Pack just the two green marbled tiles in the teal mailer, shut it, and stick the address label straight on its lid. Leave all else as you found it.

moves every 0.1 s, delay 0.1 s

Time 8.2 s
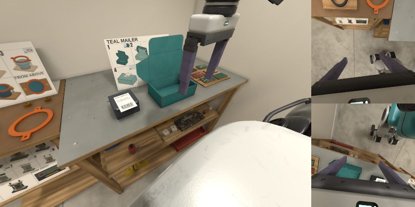C543 R534547324500600500423500436128e604492299 L381545243500600500577500564128e397492171 E460543

hold
R500498500 L500498500
R500492500e500492500 L500492500e500492500
R500484500e500483500 L500483500e500483500
R500478500e500478500 L500477500e500478500
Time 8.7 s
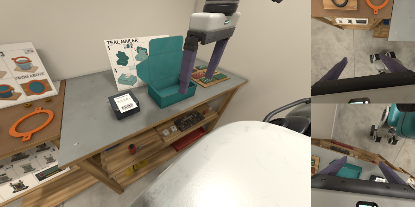C543 R534546324500600500423500436128e604493299 L382545243500600500577500564128e397493171 E460543

R500474500e499477499 L500474500e501477501
R500476500e499479499 L500477500e501479501
R500481500e500481500 L500481500e500481500
R500482500e500481500 L500482500e500481500
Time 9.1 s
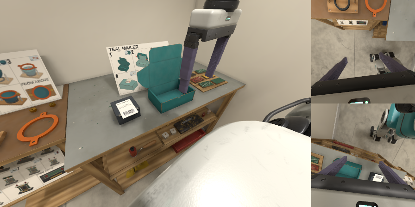C543 R534545324500600500423500436128e604493299 L381543243500600500577500564128e398493171 E460543

R500482500e500481500 L500482500e500481500
R500481500e500481500 L500481500e500481500
R500482500e500481501 L500482500e499481500
R500487500e501483502 L500487500e498483499
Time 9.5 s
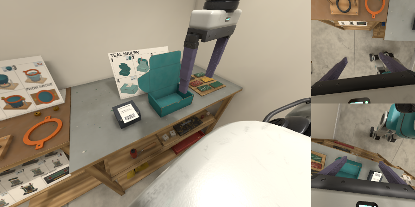C543 R534545324500600500423500436128e604493299 L381543243500600500577500564128e398493171 E460543

R500495500 L500495500e499491499
R500499500
hold
L500498500
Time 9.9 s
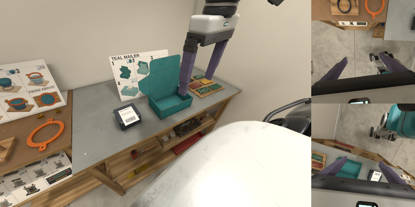C543 R534547324500600500423500436128e604492299 L381545243500600500577500564128e397492171 E460543

hold
hold
B500500497
B500500491
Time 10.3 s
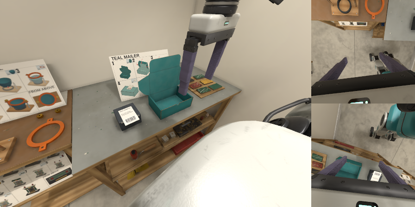C543 R534547324500600500423500436128e604492299 L381545243500600500577500564128e397492171 E460543

B500500485
B500500479
L500500501 B500500473
B500500467
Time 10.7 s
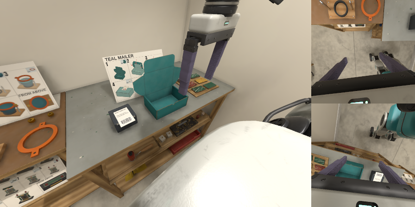C543 R534547324500600500423500436128e603492300 L381545243500600500577500564128e398492170 E460543

R501500500 B500500461
B500500456
B500500451
B500500446
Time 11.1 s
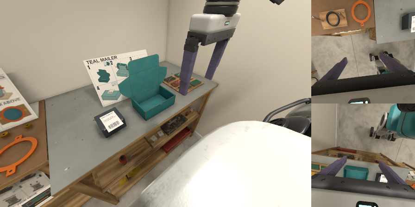C543 R535547324500600500423500436128e603493301 L381545243500600500577500564128e398492169 E460543

B500500441
L501500501 B500500437
B500500434
B500500430
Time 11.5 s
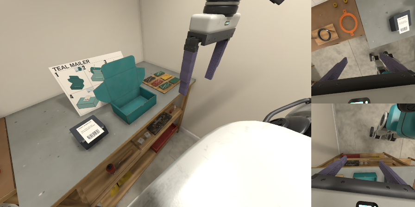C543 R535547324500600500423500436128e602493302 L382545243500600500577500564128e398492168 E460543

B500500427
R501500500 B500500424
B500500422
B500500420
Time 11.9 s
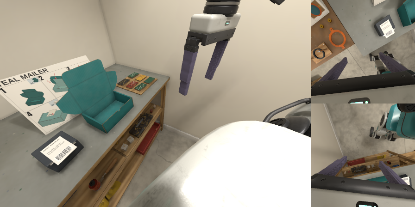C543 R535547324500600500423500436128e602493302 L382545243500600500577500564128e399492168 E460543

B500500418
B500500417
B500500417
B500500418
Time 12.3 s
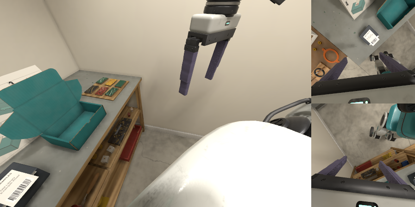C543 R535547324500600500423500436128e602493302 L382545243500600500577500564128e399492168 E460543

B500500418
B500500419
B500500420
B500500422
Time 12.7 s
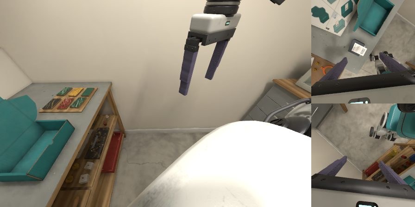C543 R535547324500600500423500436128e602493302 L382545243500600500577500564128e399492168 E460543

B500500424
B500500427
B500500430
B500500434
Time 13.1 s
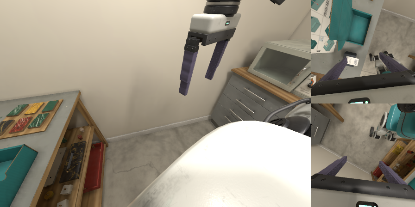C543 R535547324500600500423500436128e602493302 L382545243500600500577500564128e398492168 E460543

B500500438
B500500442
B500500446
B500500451
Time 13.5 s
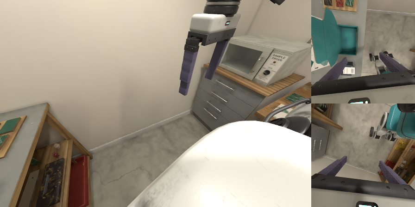C543 R535547324500600500423500436128e603493301 L382545243500600500577500564128e398492169 E460543

R499500500 B500500456
L499500499 B500500462
B500500468
B500500473
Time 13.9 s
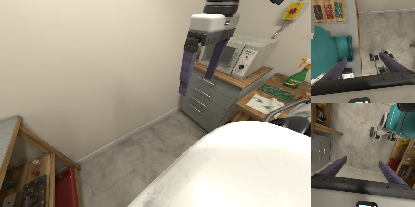C543 R535547324500600500423500436128e603493300 L381545243500600500577500564128e398492170 E460543

B500500479
B500500485
R499500500 L500500499 B500500492
B501500497
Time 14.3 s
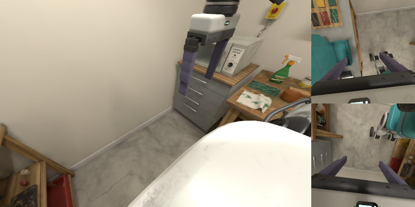C543 R535547324500600500423500436128e604493300 L381545243500600500577500564128e397492171 E460543

B507500500
B518500500
B529500500
B539500500
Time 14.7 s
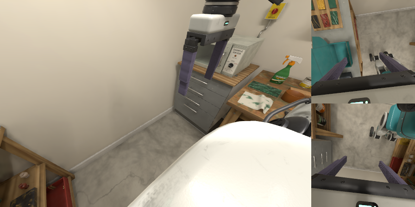C542 R534546324500600501423500436128e605493299 L381545243500600500577500564128e398492170 E460542

B548500500
B555500500
B559500500
B562500500
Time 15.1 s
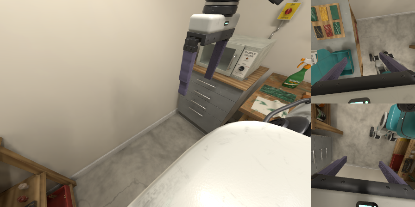C543 R534547324500600500423500436128e606492297 L381545243500600500577500564128e399492168 E460543

B564500500
B564500500
B562500500
B557500500
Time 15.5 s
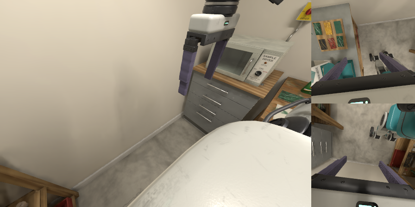C543 R534547324500600500423500436128e607492297 L382545243500600500577500564128e400492168 E460543

B551500500
B544500500
B535500500
B524500500
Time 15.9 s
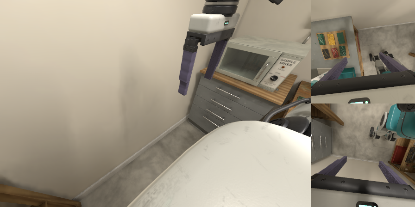C543 R534547324500600500423500436128e606492298 L382545243500600500577500564128e399492169 E460543

B514500500
B504500501
B500500506
B499500513
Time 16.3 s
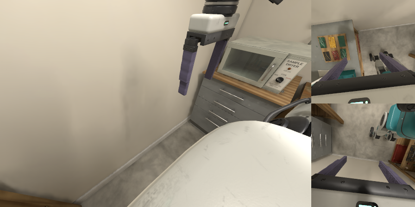C543 R534547324500600500423500436128e604492299 L382545243500600500577500564128e397492171 E460543

B500500521
B500500528
R499500500 L499500499 B501500535
B501500542
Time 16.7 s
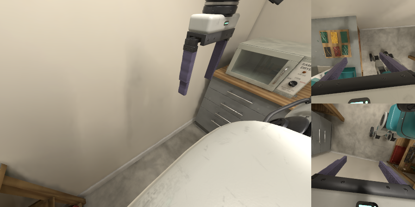C543 R534547324500600500423500436128e605492298 L381545243500600500577500564128e397492172 E460543

B500500548
B500500554
B500500560
L500500499 B500500564
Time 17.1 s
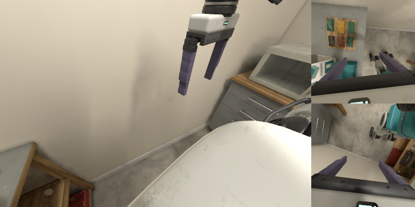C543 R534547324500600500423500436128e606492297 L381545243500600500577500564128e396492174 E460543

R499500500 B500500568
B500500573
B500500576
B500500578
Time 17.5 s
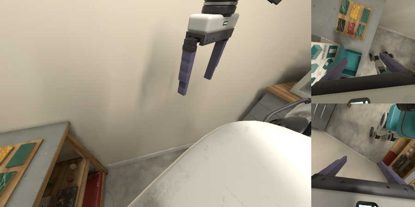C543 R534547324500600500423500436128e606492297 L381545242500600500577500564128e396493174 E460543

B500500580
B500500581
B500500581
B500500581
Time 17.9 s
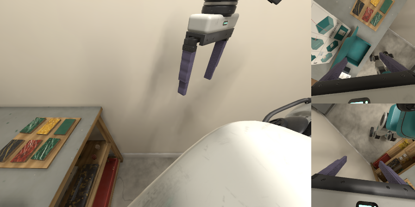C543 R534547324500600500423500436128e606492297 L381545242500600500577500564128e396493174 E460543

B500500580
B500500578
B500500575
B500500572
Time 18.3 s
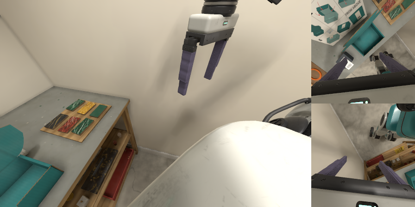C543 R534547324500600500423500436128e606492297 L381545242500600500577500564128e396493174 E460543

B500500568
B500500564
B500500559
B500500554
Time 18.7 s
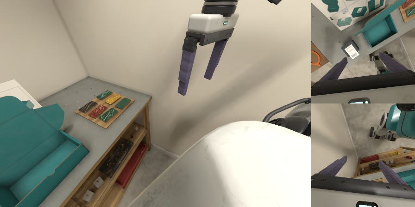C543 R534547324500600500423500436128e606492297 L381545243500600500577500564128e396493173 E460543

B500500548
B500500541
R501500500 L500500501 B500500534
B500500528
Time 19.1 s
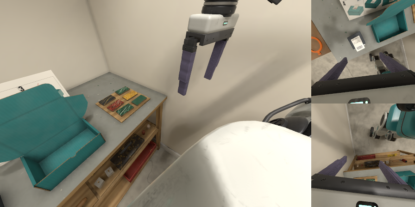C543 R534547324500600500423500436128e605492298 L381545243500600500577500564128e397493172 E460543

B500500521
B500500513
R501500500 L501500501
hold
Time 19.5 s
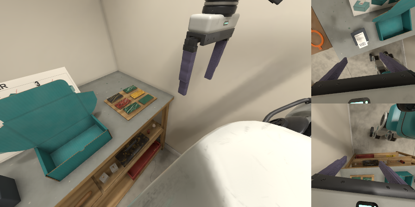C543 R534547324500600500423500436128e604492299 L381545243500600500577500564128e397492171 E460543

hold
hold
hold
E507499
E528496
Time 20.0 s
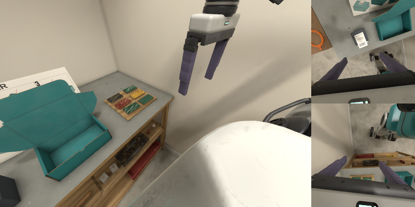C543 R535547324500600500423500436128e604492299 L382545243500600500577500564128e397492171 E460543

E560491
E593487
E616484
E625482
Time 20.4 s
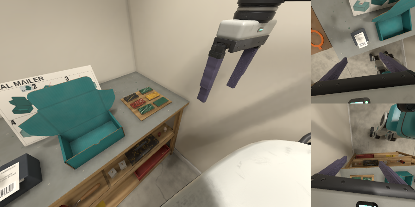C541 R554547315500600500411500454128e617493276 L387546268500600500589500546128e387493194 E473541

E617483
E593487
E558492
hold
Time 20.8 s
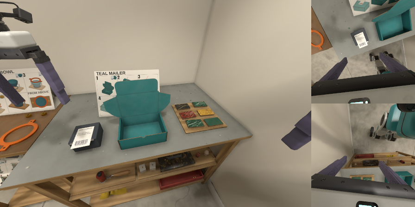C537 R589549277500600500400500504128e625495212 L421547319500600500600500497128e385494254 E502537

hold
hold
hold
hold
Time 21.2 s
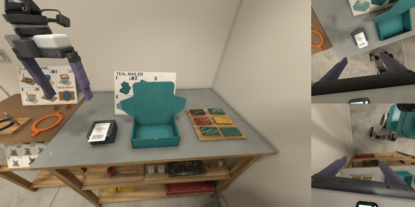C536 R594549268500600500401500514128e623495200 L430547326500600500599500487128e388495266 E508536

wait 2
R501500500500501500500
R502501501501503501500
R504502503502507502500
R506503504502510503500
R507503505503514504500
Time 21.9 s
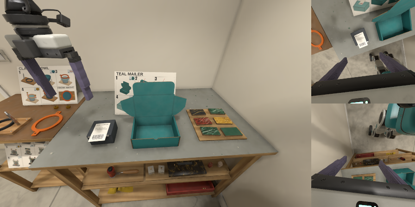C536 R595550269498600502402498521128e623496199 L430547326500600500599500487128e388495266 E508536

R509505507504517505500
R511507508504520507500e509518495
R512509510503523508500e511521496
R512511512503526509500e511524497
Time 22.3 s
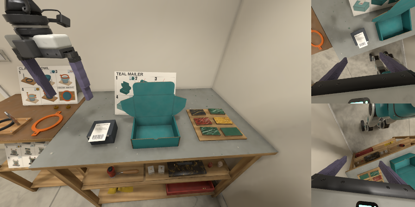C536 R599552272490599509413487547128e627503197 L430547326500600500599500487128e388495266 E508536

R511512514502528510500e510524497
R510515516501529512500e511528499
R509518518500530513500e511530502
R507520521499530514500e511531506
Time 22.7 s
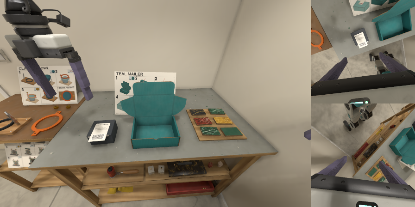C536 R604558279478596519445472579128e632514196 L430547326500600500599500487128e388495266 E508536

R503521523497530515500e510530510
R499523525495531515500e509530514
R495525528493530515500e509532519
R491524531492529514500e508529523
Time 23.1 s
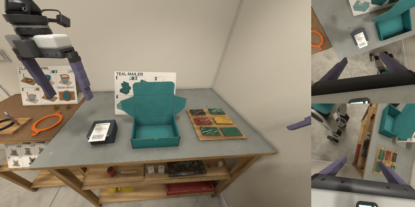C536 R605569290467591526494471595128e636528200 L430547326500600500599500487128e388495266 E508536

R486524532491528513500
R482524533490527512500e504522529
R479522534489526511500e501517532 Le500498500
R476521533489525509500e500511534
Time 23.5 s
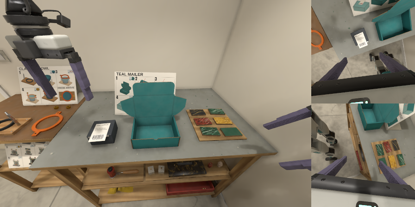C536 R598580304460587528539489591128e638541213 L430548326500600500599500487128e388495266 E508536

R474519534489525507500e498506536
R474517532489524505500e496501536
R476515530490522503500e494496536
R478514528492521501500e492493535
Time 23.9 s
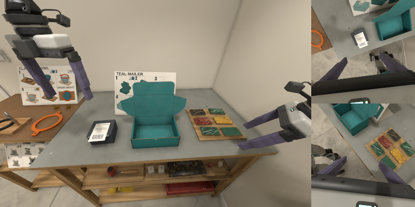C536 R587588319462588527570509571128e637543229 L430547326500600500599500487128e388495266 E508536

R480511526493521499500e491491532
R483509524494521498500e490487530 Le500498500
R487507523496520497500e489485526
R491505522498519496500e489484523
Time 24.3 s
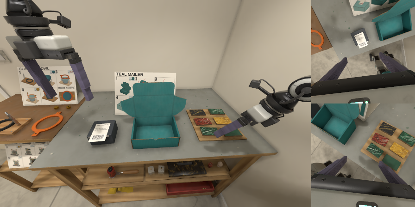C536 R578593330472592527589514544128e633539244 L430548326500600500599500487128e388494266 E508536

R494503520499518496500e488480521
R497501518500516495500e489480517
R501499516501515495500e489483515
R503499515502514496500e489483513
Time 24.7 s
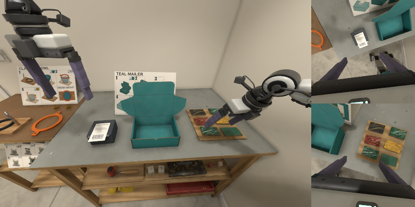C536 R576594339486594532598508519128e627531254 L430547326500600500599500487128e388494265 E508536

R503498513502512496500e490483510
R504496511502509496500e491485508
R504496509502508497500e494489505
R504498507502506498500e496493503
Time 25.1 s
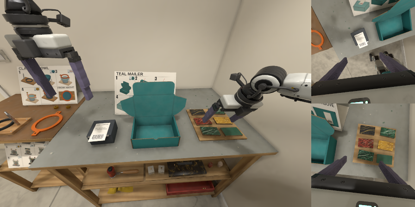C536 R578592345498593536600502502128e623523259 L430547326500600500599500487128e388494265 E508536

R502498504502504499500e497495502
R501499502
hold
hold
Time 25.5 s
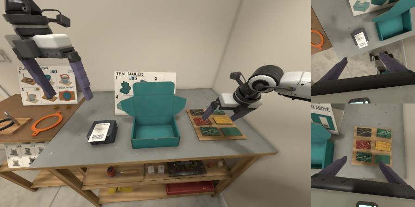C536 R579592346501593538600500497128e622521260 L430547326500600500599500487128e388494265 E508536

R500513502500500500484
R500527505
R500538507
R500540507
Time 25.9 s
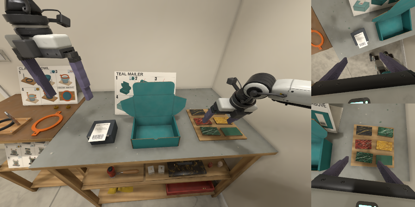C536 R579600348501593537600500497112e621524262 L430547326500600500599500487128e388494265 E508536

R500531506500500499500
R500518503
R500508502
R501503500
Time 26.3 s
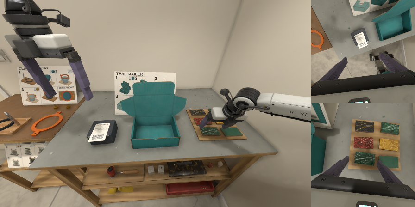C536 R579612350502593537600499497112e619529265 L430547326500600500599500487128e388494265 E508536

R500501500
hold
hold
hold
R502502502
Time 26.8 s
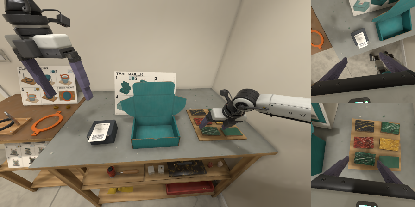C536 R579612350502593537600499497112e619530266 L430547326500600500599500487128e388494265 E508536

R504505503e499499501
R504509505
R504511506
R503513505
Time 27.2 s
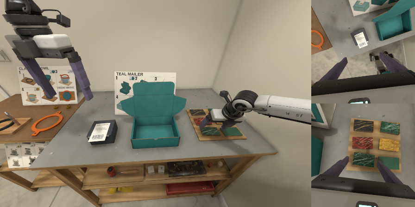C536 R580615352502593537600499497112e619530266 L430547326500600500599500487128e388494265 E508536

R502514504
R501514503
R501514503
R500511503
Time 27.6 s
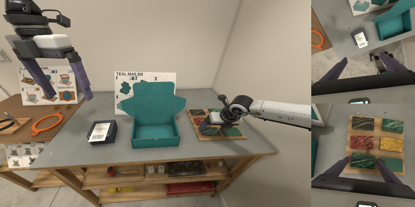C536 R581621353502593537600499497112e617533268 L430547326500600500599500487128e388494265 E508536

R500508501
hold
hold
R500500500500500500476
hold
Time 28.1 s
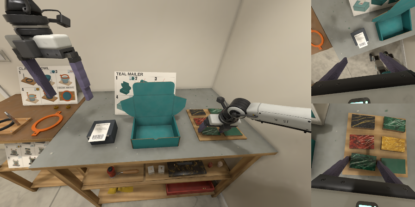C536 R581624354502593537600499497112e617535269 L430547326500600500599500487128e388494265 E508536

hold
hold
hold
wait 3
R499490498
